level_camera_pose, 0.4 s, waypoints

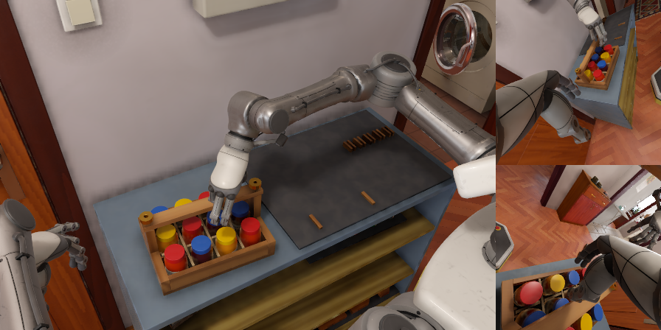R -36 750 670, -13 99 5, -33 0 -94, 56, tips 13 14 134, 25 87 135, 6 87 136, -11 45 61. L -315 677 423, 0 100 0, -29 0 -96, 77, tips 11 -4 134, 25 -97 136, 6 -98 135, -19 -156 105. Base. Camera 944, 1 68 74, 100 -2 0
R491688418487599505467500406056t500500500i500500500m500500500r500500500 L421669356500600500471500404077t500500500i500500500m500500500r500500500 B500500500

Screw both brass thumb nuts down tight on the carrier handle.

R492683416487599504467500406061t500497500i501503500m501504500r500498508 L421669356500600500471500404078t499501500
